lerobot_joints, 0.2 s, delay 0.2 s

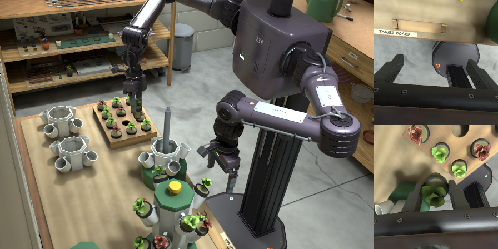R joints 100 58 -118 104 -60 9 2, 464 -241 187, 1 21 -98, -72 -67 -16, 43. L joints 91 66 -100 127 -82 -5 -30, 364 249 220, 0 0 -100, 0 -100 0, 110. Torso joints 843. Base. Camera 926 983 1138, -39 -68 -62, -89 44 8
{"right_j1.pos": 100.2, "right_j2.pos": 57.5, "right_j3.pos": -118.3, "right_j4.pos": 104.0, "right_j5.pos": -60.3, "right_j6.pos": 8.8, "right_j7.pos": 2.2, "right_grip.pos": 39, "left_j1.pos": 91.2, "left_j2.pos": 66.0, "left_j3.pos": -99.9, "left_j4.pos": 126.8, "left_j5.pos": -82.4, "left_j6.pos": -5.1, "left_j7.pos": -29.7, "left_grip.pos": 100, "t1.pos": 842.8, "forward.pos": 0.0, "left.pos": 0.0, "turn_left.pos": 0.0}

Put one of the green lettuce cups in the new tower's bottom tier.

{"right_j1.pos": 94.6, "right_j2.pos": 58.1, "right_j3.pos": -111.7, "right_j4.pos": 110.5, "right_j5.pos": -50.9, "right_j6.pos": 12.5, "right_j7.pos": 8.6, "right_grip.pos": 34, "left_j1.pos": 91.0, "left_j2.pos": 65.9, "left_j3.pos": -100.0, "left_j4.pos": 126.6, "left_j5.pos": -82.1, "left_j6.pos": -5.4, "left_j7.pos": -29.8, "left_grip.pos": 100, "t1.pos": 844.4, "forward.pos": 0.0, "left.pos": 0.1, "turn_left.pos": 0.0}
